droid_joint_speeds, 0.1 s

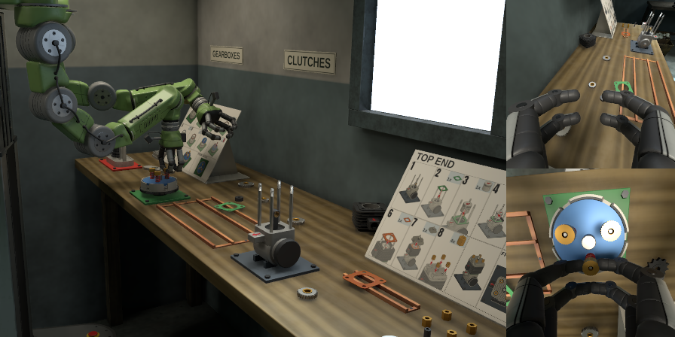R joints -34 5 30 81 114 156 43, 436 44 79, 0 1 -100, -24 97 1, 14, tips 17 -14 130, 18 15 130, -18 5 129, -18 -5 129. L joints 6 -13 82 29 77 -86 48, 633 62 200, 45 -71 -54, -84 -54 0, 28, tips 18 22 130, 18 -22 130, -18 -22 131, -18 22 130. Torso joints 729. Base. Camera 270 -1861 548, 23 95 -23, 97 -23 1

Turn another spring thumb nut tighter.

[0.02, 0.09, -0.18, 0.10, -0.05, 0.07, 0.63, 1.00, 0.000, 0.000, 0.000, 0.000, 0.000, 0.000, 0.000, 0.000, 0.000, 0.000, 0.000, 0.000, 0.00, 0.01, -0.01, -0.01, 0.00, 0.00, 0.00, 0.78, 0.000, 0.000, 0.000, 0.000, 0.000, 0.000, 0.000, 0.000, 0.000, 0.000, 0.000, 0.000, 0.000, 0.000, 0.000, 0.00]
